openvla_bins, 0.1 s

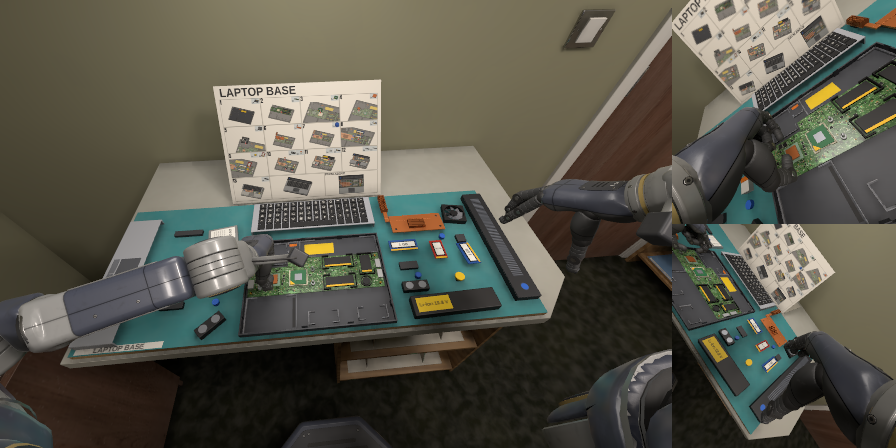R 329 25 467, 1 65 76, -52 -65 56, 96, tips 15 -12 123, 21 106 124, 4 106 125, -13 107 122, -28 104 102. L -138 104 606, 6 65 76, 8 75 -66, 13, tips 18 -27 107, 18 -67 108, 6 -43 73, -10 -40 65, -22 -39 58. Base. Camera 1430, 0 -65 -76

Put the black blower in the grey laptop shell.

128 128 128 128 128 128 255 128 128 128 128 128 128 128 128 128 128 128 128 128 128 128 129 127 127 128 126 130 35 128 128 128 128 128 128 128 128 128 128 128 129 128 128 128 128 128 128
